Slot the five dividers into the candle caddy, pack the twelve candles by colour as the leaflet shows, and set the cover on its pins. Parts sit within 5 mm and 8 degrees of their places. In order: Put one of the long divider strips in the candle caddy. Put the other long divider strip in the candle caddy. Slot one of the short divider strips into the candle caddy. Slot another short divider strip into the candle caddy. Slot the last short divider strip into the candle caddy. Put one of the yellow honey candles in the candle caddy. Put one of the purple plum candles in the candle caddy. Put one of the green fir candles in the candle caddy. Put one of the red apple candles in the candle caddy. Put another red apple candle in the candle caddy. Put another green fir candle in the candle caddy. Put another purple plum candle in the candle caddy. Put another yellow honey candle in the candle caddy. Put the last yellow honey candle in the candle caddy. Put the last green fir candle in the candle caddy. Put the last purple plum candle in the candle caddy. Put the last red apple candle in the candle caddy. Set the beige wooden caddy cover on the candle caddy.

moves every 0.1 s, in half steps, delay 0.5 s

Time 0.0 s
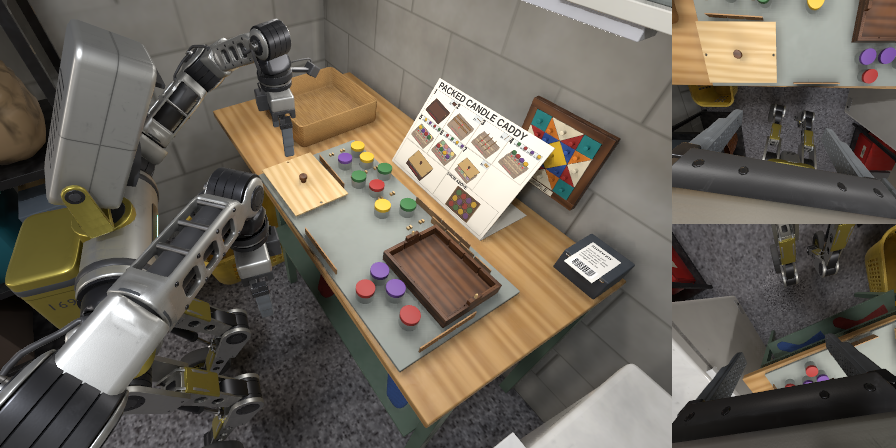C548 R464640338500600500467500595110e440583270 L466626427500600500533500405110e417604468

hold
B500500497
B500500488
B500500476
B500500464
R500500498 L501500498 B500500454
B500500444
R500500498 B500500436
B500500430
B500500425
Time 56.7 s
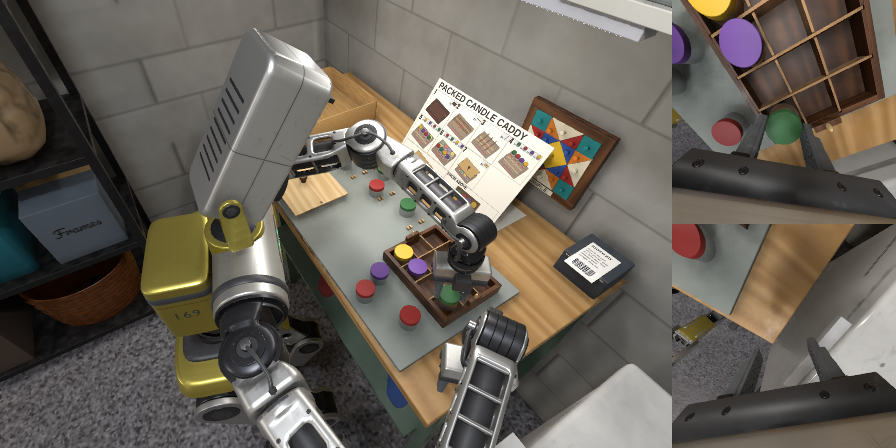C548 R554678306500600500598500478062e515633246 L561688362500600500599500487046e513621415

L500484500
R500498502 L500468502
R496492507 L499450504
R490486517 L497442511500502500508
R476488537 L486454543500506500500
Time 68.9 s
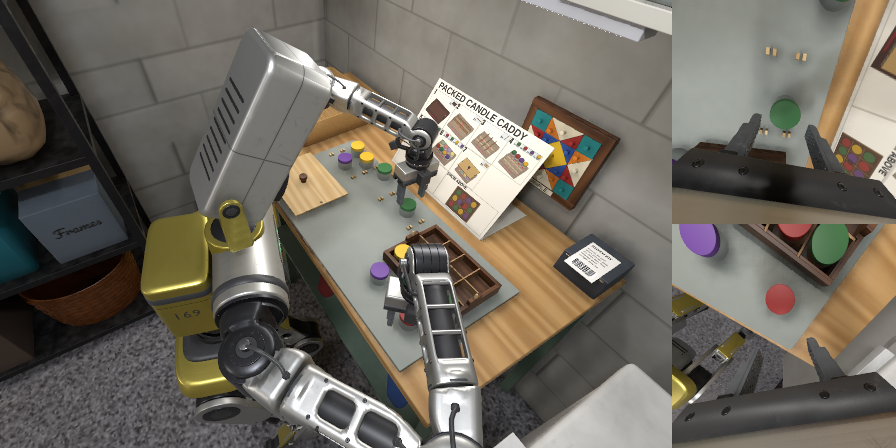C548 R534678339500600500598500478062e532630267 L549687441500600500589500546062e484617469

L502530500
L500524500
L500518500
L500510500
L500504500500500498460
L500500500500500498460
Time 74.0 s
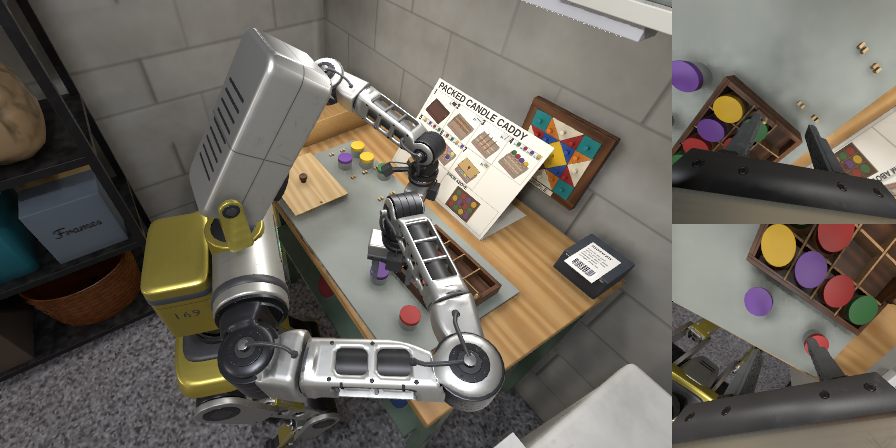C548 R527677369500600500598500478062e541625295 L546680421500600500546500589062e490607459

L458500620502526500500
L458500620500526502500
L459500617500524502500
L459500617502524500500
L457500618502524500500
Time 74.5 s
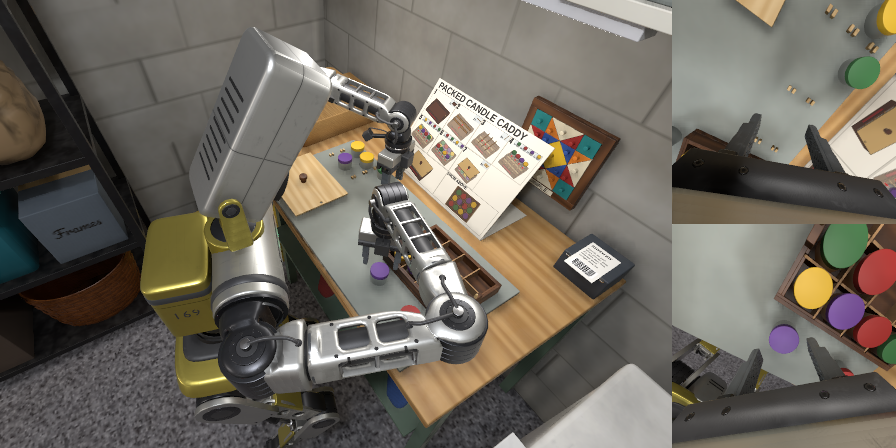C548 R523686383500600500598500478062e541629313 L534680452500600499564500577062e469613476

L458500620500522502500
L459504617500520502500
L462514606502516500500
L467524591502514500500
L479528563
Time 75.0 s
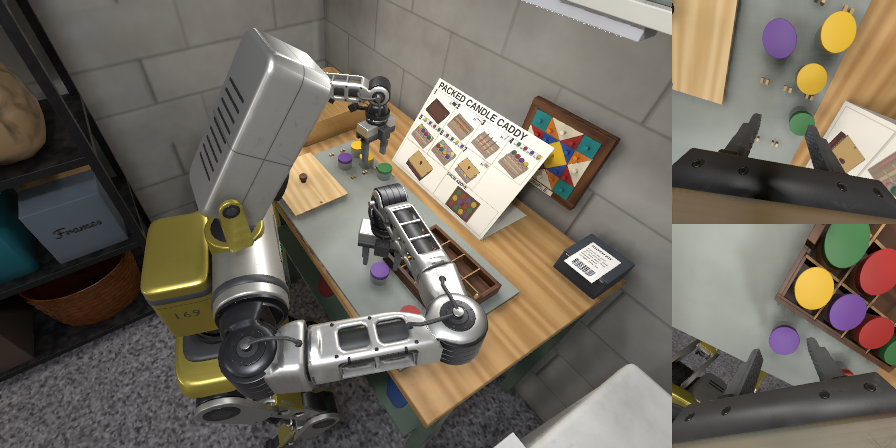C548 R523686383500600500598500478062e541630313 L523680484500600500580500560062e452623484

L490526533500504500500
L497514511
L500504502502502501500
L502500500
hold
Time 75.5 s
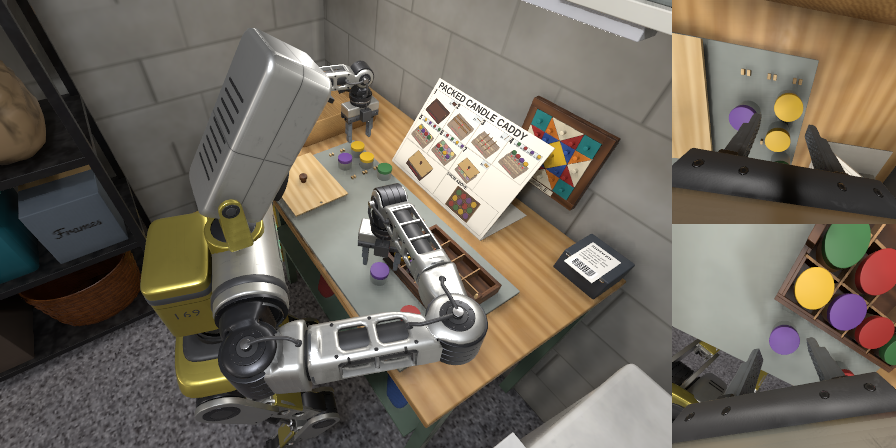C548 R523686383500600500598500478062e541630313 L513684512500600500588500547062e446628485

R500502500
R500512502
R502522501
R502528501
R502530500
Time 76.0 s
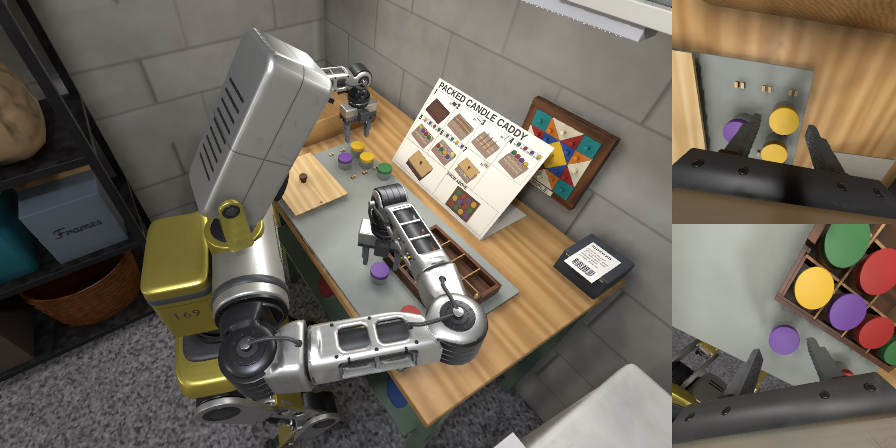C548 R523686383500600500598500478062e541630313 L512686514500600500589500546062e446629485

R500526500
R500518500
R500510500
R500504500500500500460
R500500500500500500460
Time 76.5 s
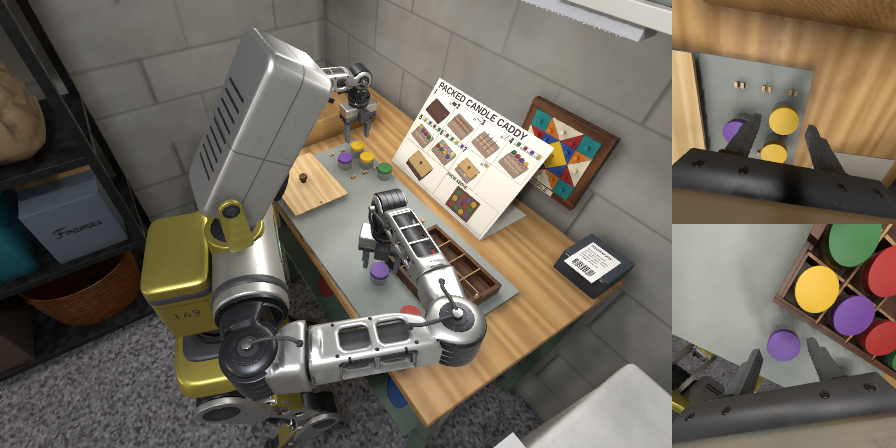C548 R524691383500600500598500478062e541632313 L512686514500600500589500546062e446629485

R500500500500500500460
R500500500500500500490
R500498500500500500490
R500488500500500500490
R500472500
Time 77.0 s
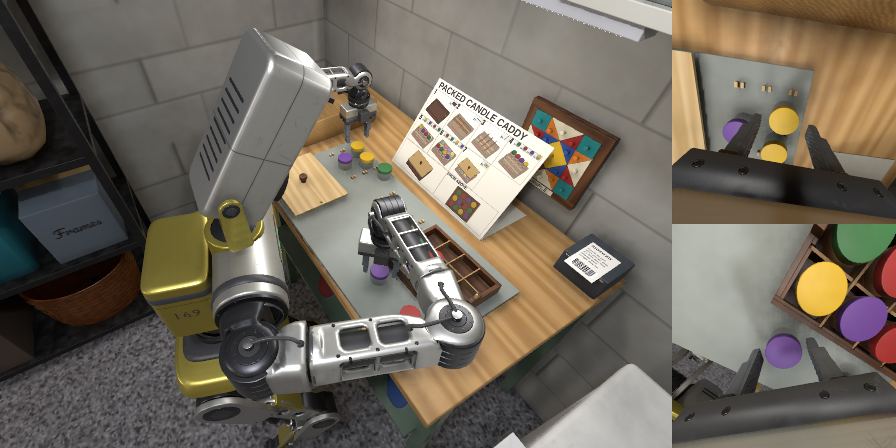C548 R524694383500600500598500478047e541634313 L512686514500600500589500546062e446629485

R504448499
R514430499
R534430498
R557442496
R575460496
R587476493
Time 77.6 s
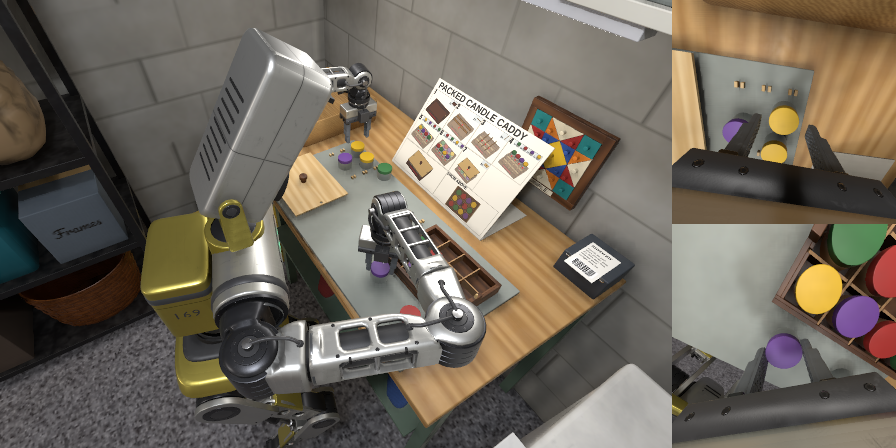C548 R524691383500600500598500478046e541633313 L512686514500600500589500546062e446629485

R601490491
R609498491
R603508493
R589514494
R561520497
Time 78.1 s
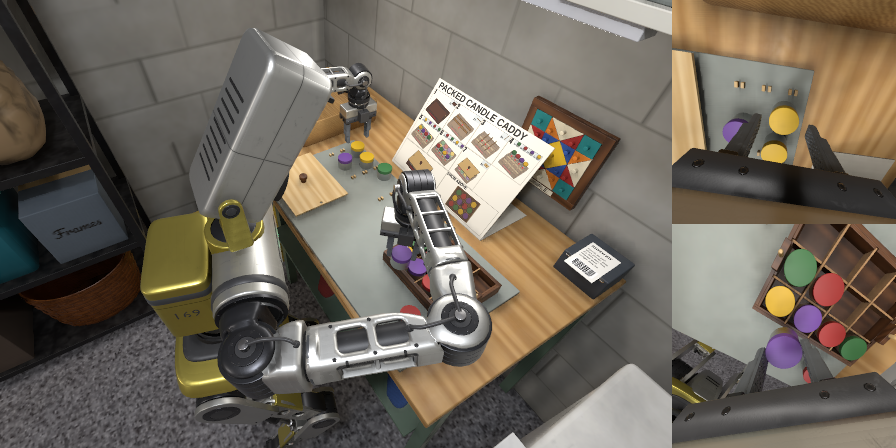C548 R537676382499600500598501478046e541626311 L512686514500600500589500546062e446629485

R533520498
R512514499
hold
hold
hold
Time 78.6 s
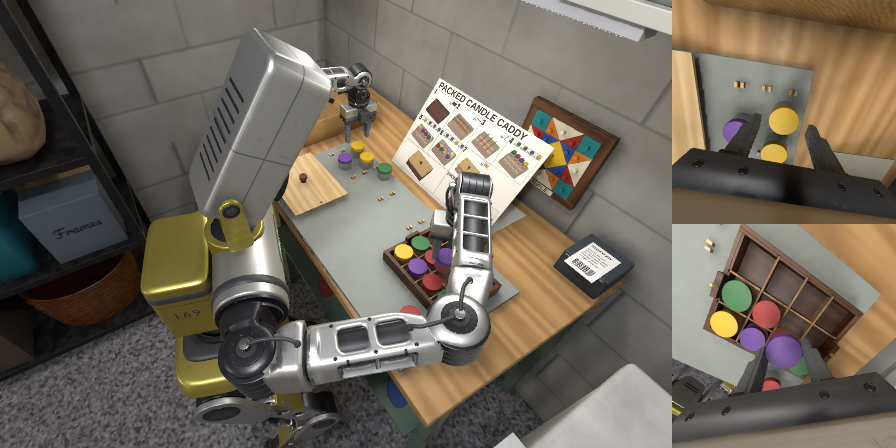C548 R563677380499600500598501478046e541627312 L512686514500600500589500546062e446629485

hold
R500516502 L500512500
R500534502 L502522500
R500550500 L502530501
R500552500 L502530501
R500540500 L500524500
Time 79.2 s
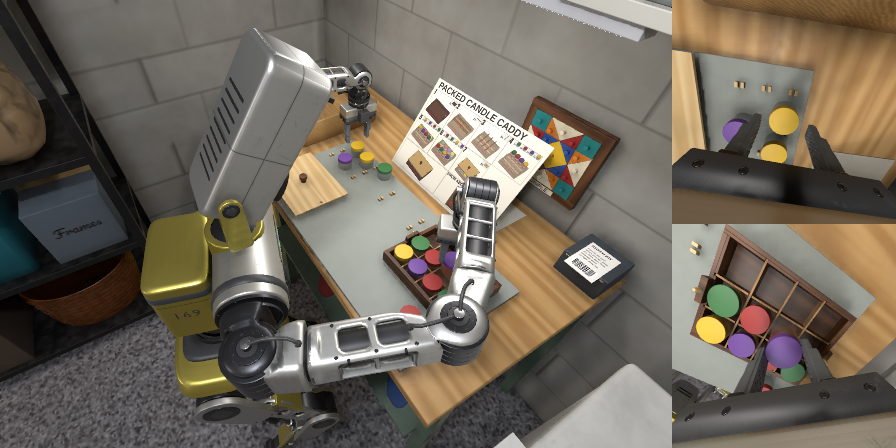C548 R565679380500600500598500478046e541629312 L512686514500600500589500546062e446629485

R500526500 L500518500
R500514500 L500510500
R500508500500500500514 L500504500500500498460
R500502500500500500508 L500502500500500498460
L500500500500500500460
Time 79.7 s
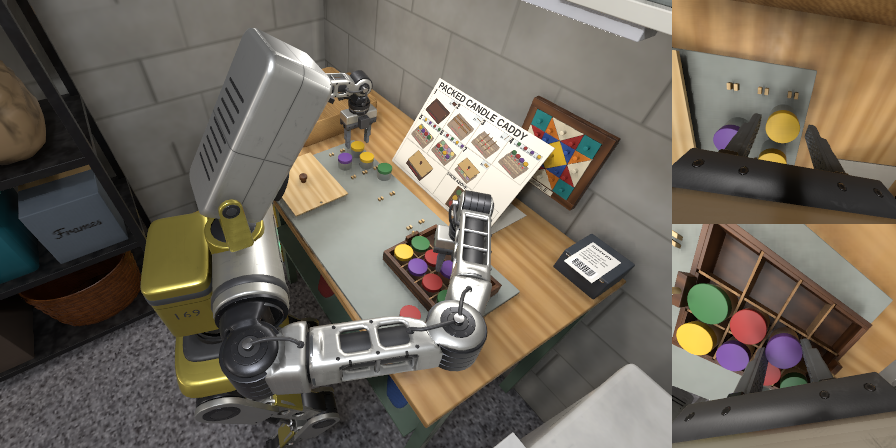C548 R566689380500600500598500478046e541634312 L513693514499600500589500546062e447630485

L500500500500500500490
R500498500 L500498500500500500490
R500484500 L500486500500500500490
R500468500 L500468498
R497446497 L501442496
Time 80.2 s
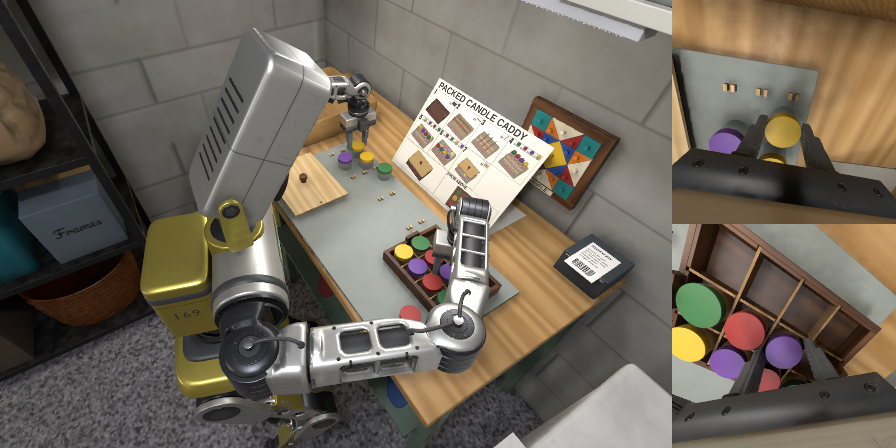C548 R566692380500600500598500478054e541636312 L513694514500600500589500546046e447631485

R491430488500500500508 L505424488500502500500
R475436465 L516426463500504500500
R456456441 L526442438500506500500
R441478420 L537466415500506502500e513478495
R429492406 L541484401498508500500e523478494
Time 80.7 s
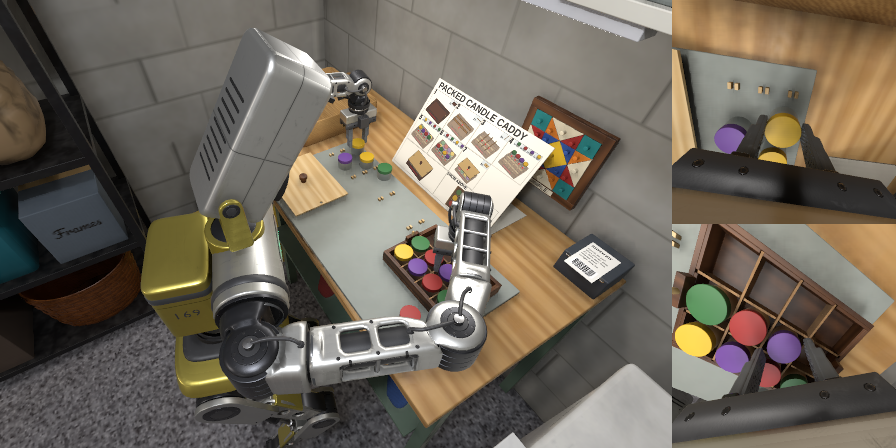C548 R565688380500600500598500478054e541634312 L513690514500600500589500546046e447630485

R425500399 L545494390498510500500e529482493
R424500399 L548498385498512500500e539482490
R429502406 L549500383500512500500e549482488
R438508416 L547500383500512500500e553476483
R454514441 L548500385500514498500
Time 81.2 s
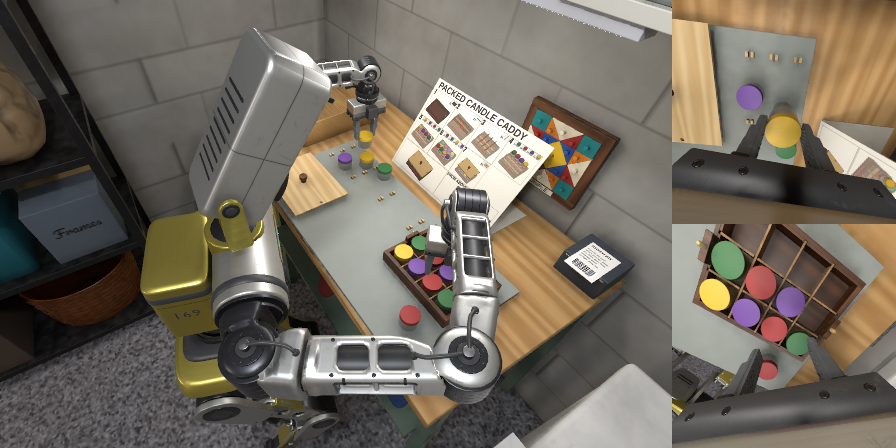C548 R555675366500600500598500478062e541627299 L519675499500600501591500542046e448625485

R473516466 L550500385498514499500
R488510486 L550500385498514500500
L550500385498514500500
R500502500 L547500383500514500500e575480453
L547500383500514498500e575480444
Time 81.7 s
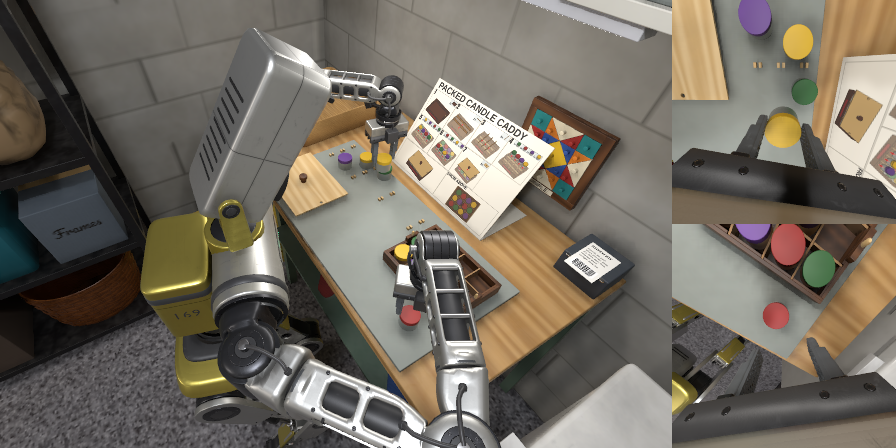C548 R537676342501600501598500478062e534628272 L531675469499600501595500532046e459620482

L550500385500514498500e575488438
L550500385498514500500e573492430
L550498385500514500500
L547500383500514498500
L547498383500514498500
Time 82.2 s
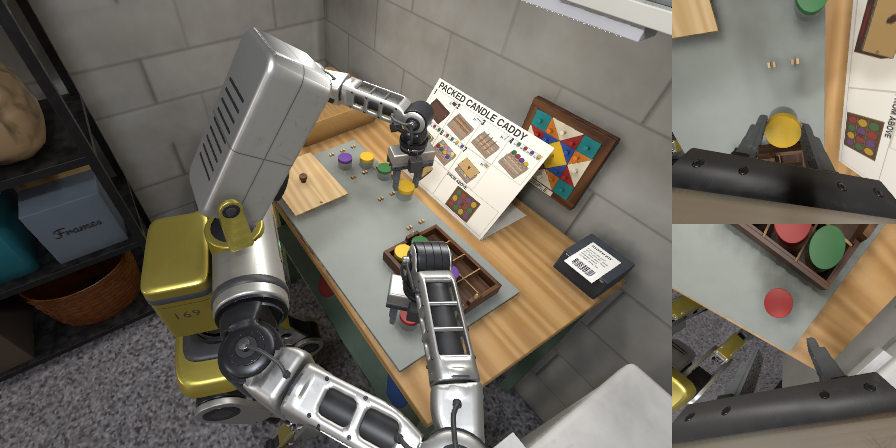C548 R535678340500600500598500478062e532630268 L545675438500600500598500519046e479615472

L548500385500512500500
L550500385500510498500
L548502385500510498500
L544504394500508498500
L539510408500506498500
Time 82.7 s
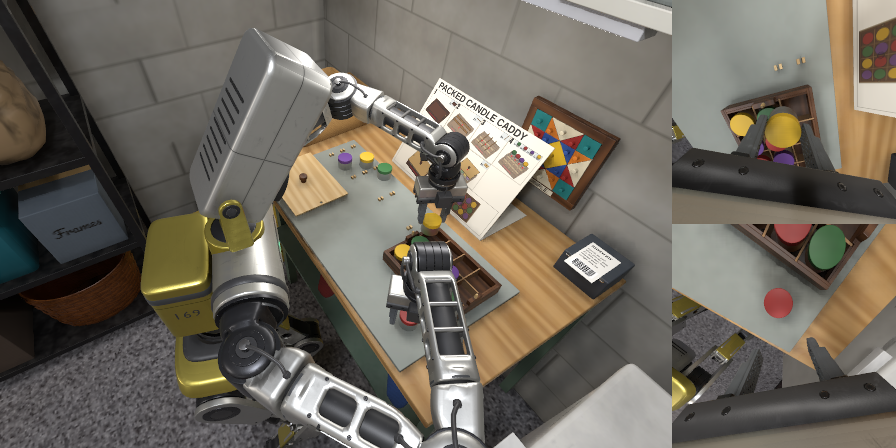C548 R535678340500600500598500478062e532630268 L558675407500600500600500506046e498613452

L528516437500506498500
L517520467
L508514490
hold
hold
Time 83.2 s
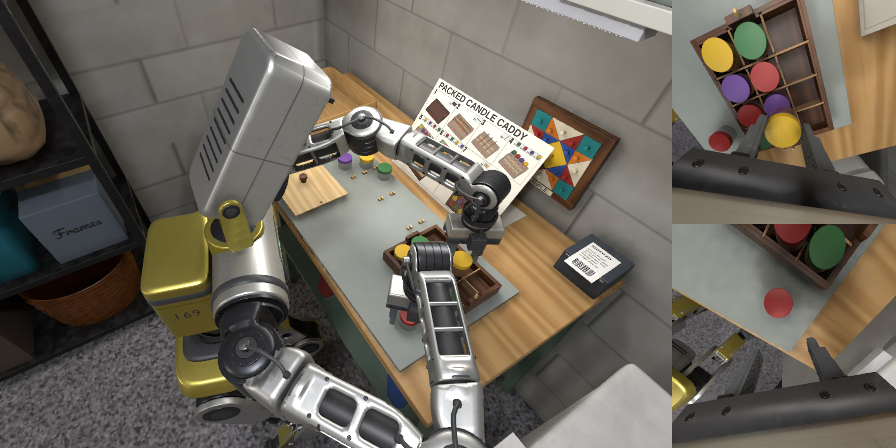C548 R535678340500600500598500478062e532630268 L570676377500600500600500497046e512618423

hold
L500516502
L499536502
L498550500
L500550500
L500540500
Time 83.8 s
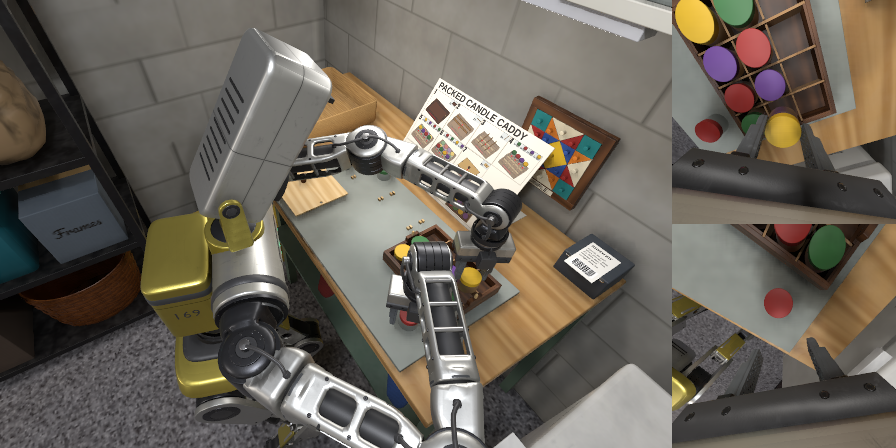C548 R535678340500600500598500478062e532630268 L573679370500600500600500495046e514622412

L500526500
L500514500
L500506500500500500515
L500500500500500500508
L500500500
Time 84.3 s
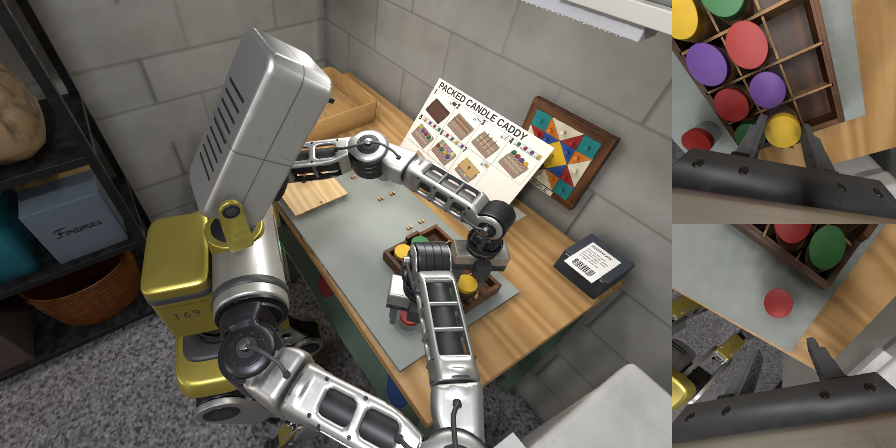C548 R535678340500600500598500478062e532630268 L573688370500600500600500495046e514626413

hold
L500498500
L500484500
L500468500
L499450504e494466501
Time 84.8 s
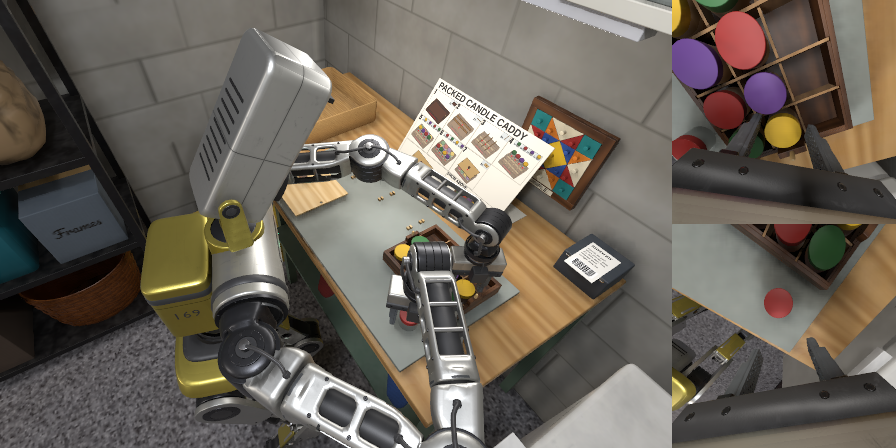C548 R535678340500600500598500478062e532630268 L573692370500600500600500495060e515628413

L494444516500500500507
L481456548
L467478582500502502500
L457492608500504502500
L451498617500504500500
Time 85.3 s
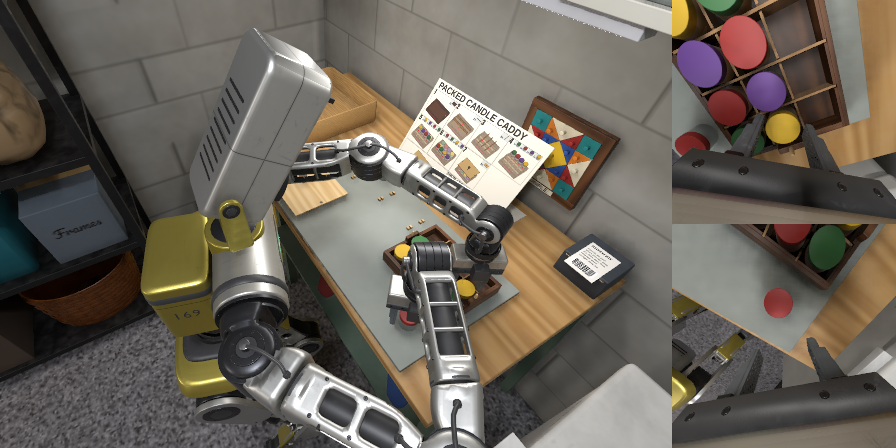C548 R535678340500600500598500478062e532630268 L573689370500600500600500495054e515627413

L450500622500504500500
L450502624500504502500
L448502624500506502500
L448502624500506502500e428496592
L450500622500506502500
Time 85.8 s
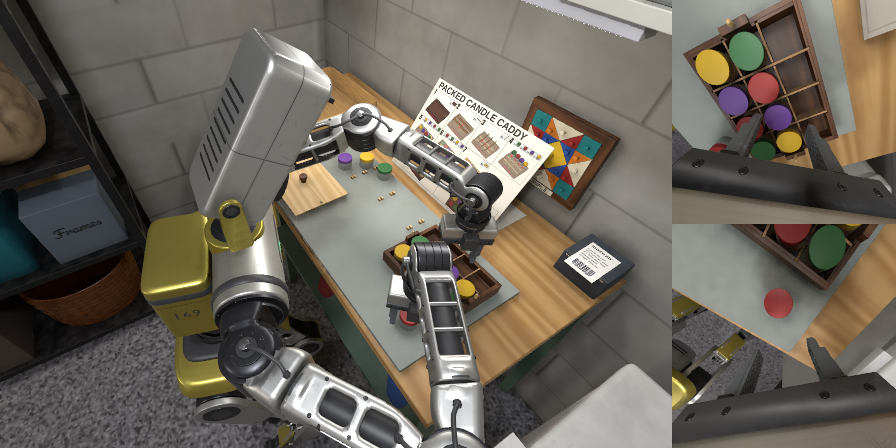C548 R535678340500600500598500478062e532630268 L566680386500600500600500494061e510617430

L450500622500506502500
L450500622500506502500
L450502622500504500500
L450502622500504500500e421512548
L450500622500506502500
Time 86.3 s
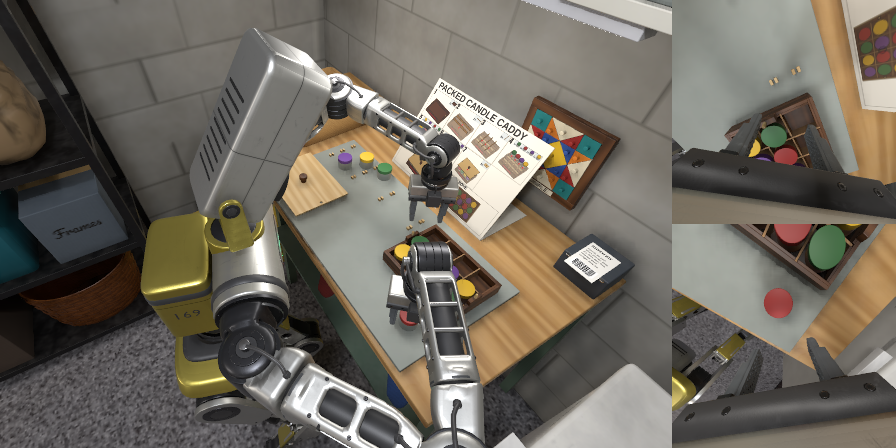C548 R535678340500600500598500478062e532630268 L553680418501600500599499489061e494616459

L451498619500506502500
L450500622502504501500
L450502622502504500500
L451504619500504500500
L455514610500504502500
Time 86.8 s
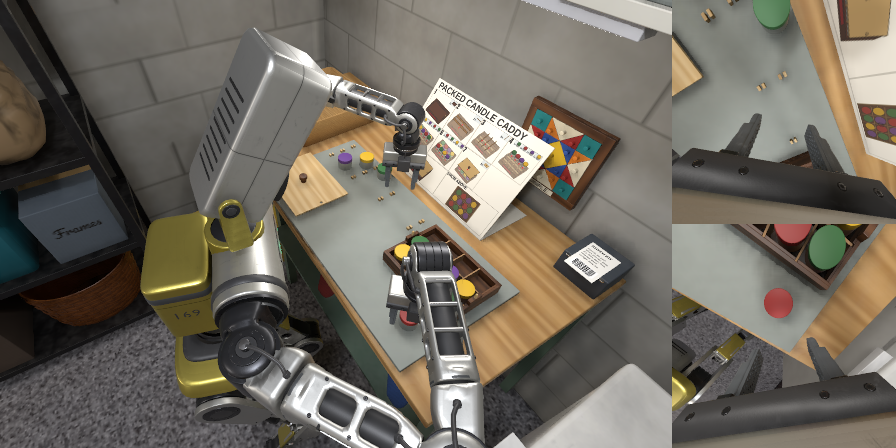C548 R535678340500600500598500478062e532630268 L540680451501600500599499484061e472619477

L460526596
L473530564
L488528534502502500500e488502501
L497518511
hold
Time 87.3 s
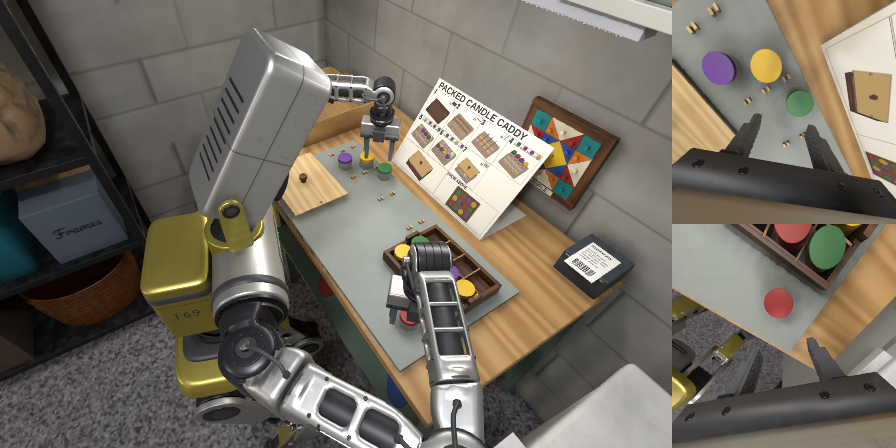C548 R535678340500600500598500478062e532630268 L526680483500600499598499480061e454625484

hold
L502510500
L502522501
L502530501
L502530500
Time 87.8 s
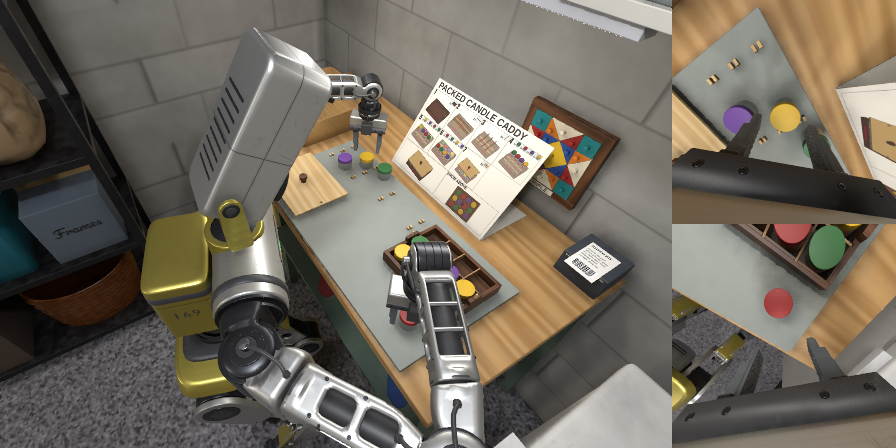C548 R535678340500600500598500478062e532630268 L520686498500600500597500478061e449628485

L500524500
L500518500
L500510500
L500504500500500500460
L500500500500500500460
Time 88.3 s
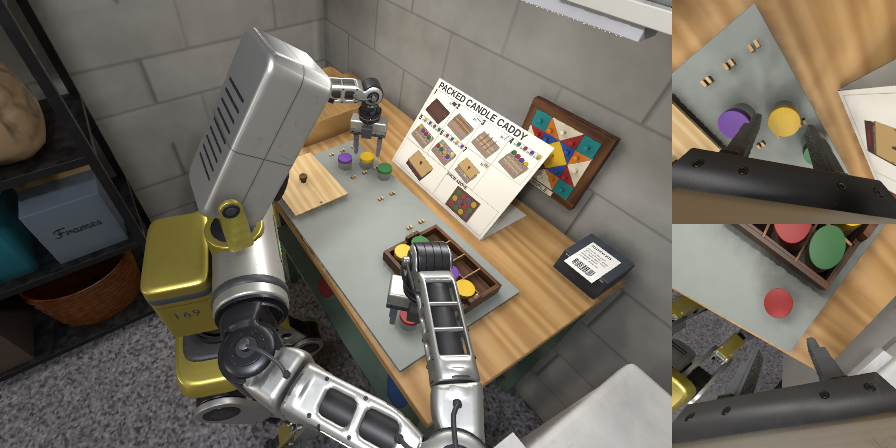C548 R535678340500600500598500478062e532630268 L520690498500600500597500478061e450629485

L500500500500500500460
L500500500500500500490
R500498500 L500498500500500500490
R502494508 L500486500500500500490
R505488519 L500470498
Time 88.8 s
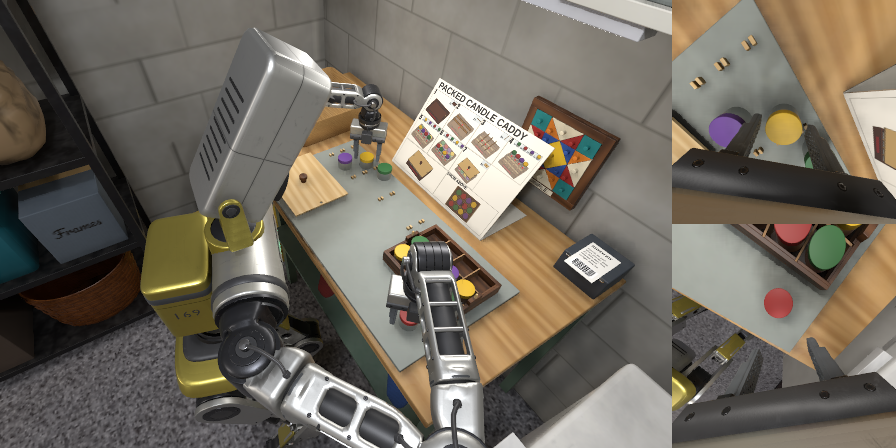C548 R535678340500600500598500478062e532630268 L521694498500600500597500478057e450630485

R512492538 L501446496
R515504552e521488552 L505426488
R514528550e520502549 L517428469
R512548538 L528442446
R505548521 L539462424
R502534510 L546480410e544476487
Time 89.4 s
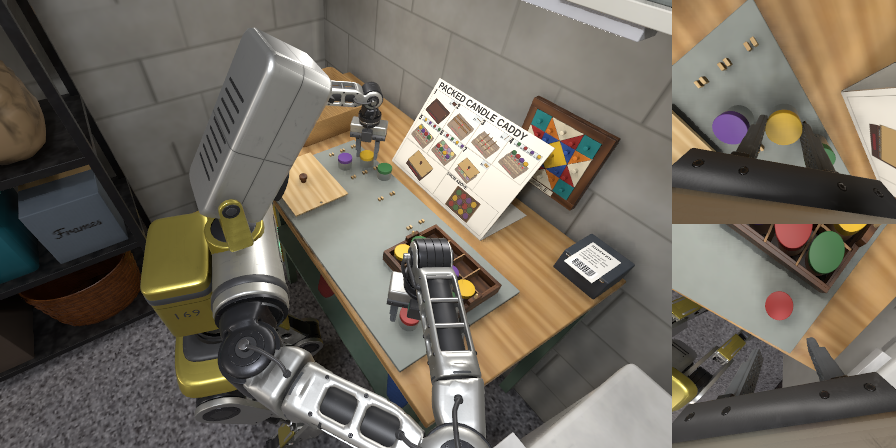C548 R535677341500600500598500478062e533629270 L520692498500600500597500478046e450629485

R500516502 L549492399e551474483
L552498392e557478480
L553502390e564480474
L555500391e568480467
L555498391e571482462
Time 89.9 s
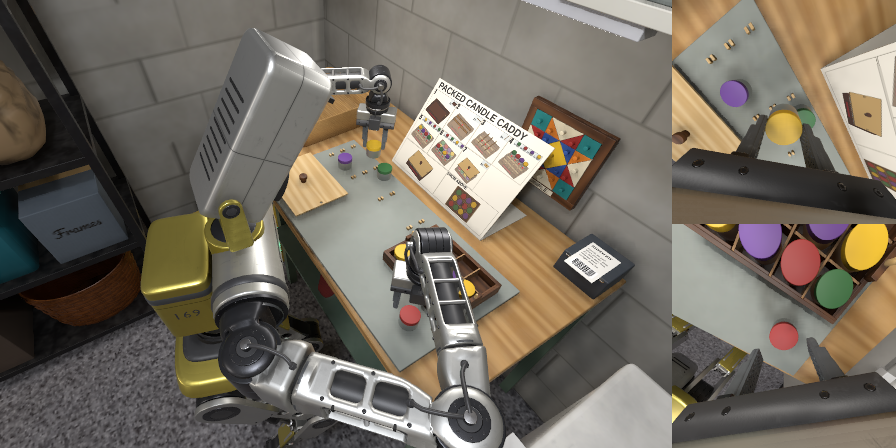C548 R538684352499600500598500478062e538631280 L526676487500600501597500478046e454624484

L554498392e571484455
L554500392e574486449
L555500391e572492443
L555500389e572492435
L553500390e569494427
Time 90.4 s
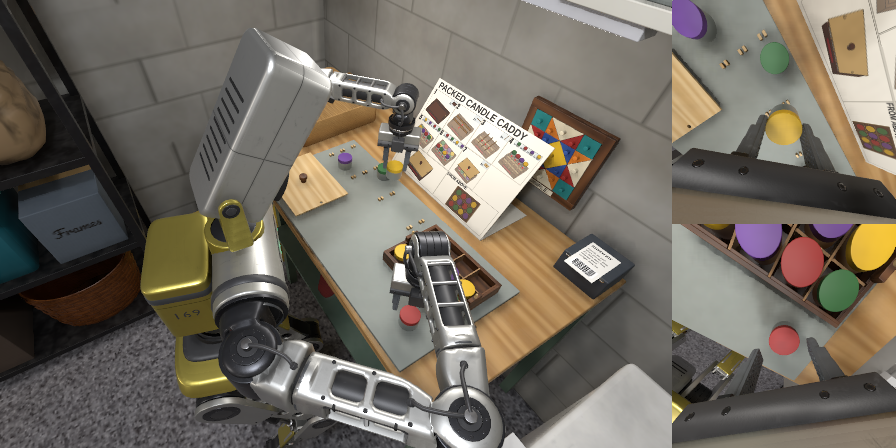C548 R539687352500600500598500478062e538632280 L540675459499600501597501478046e470618477

L554498392e565498422
L554500394e563504414
L550506401e552508417
L542514413
L529518443
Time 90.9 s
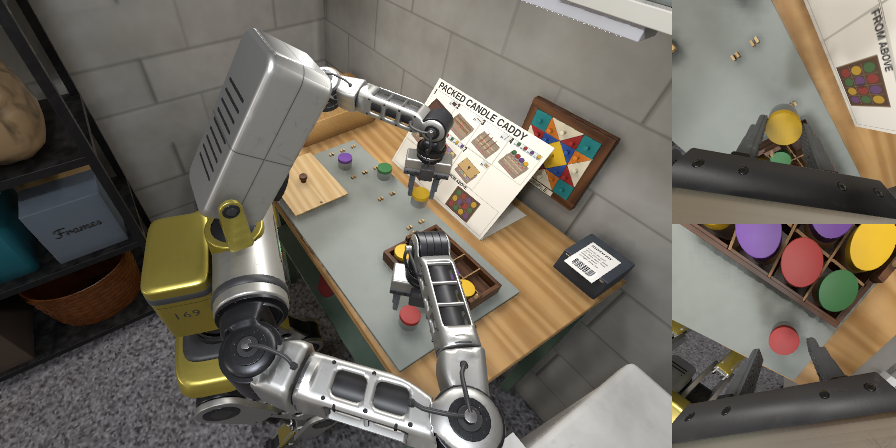C548 R539686352500600500598500478062e538632280 L554675430499600500597501478046e491615462

L515518469
L506512490
hold
hold
hold
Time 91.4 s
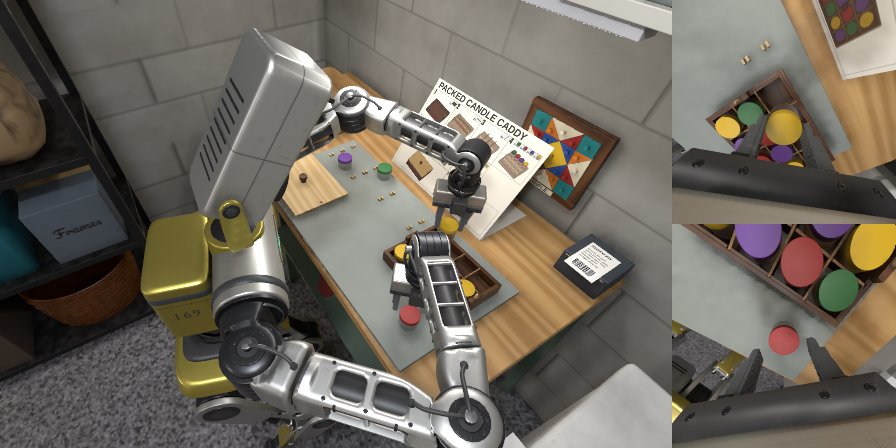C548 R539686352500600500598500478062e538632280 L568676403499600500597501478046e506616440

hold
L500516500
L500534500
L500548500
L500550500
L500542500
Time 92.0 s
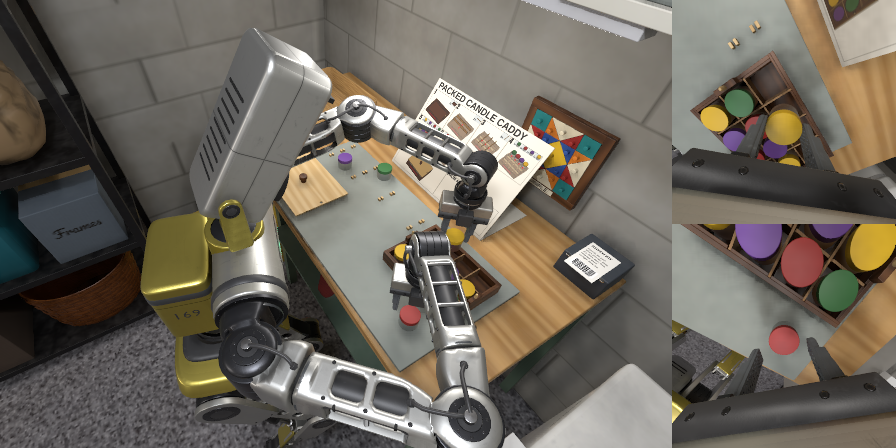C548 R539686352500600500598500478062e538632280 L570679399500600500597500478046e508618436

L500528500
L500514500
L500506500500500500514
L500502500500500500508
L500500500
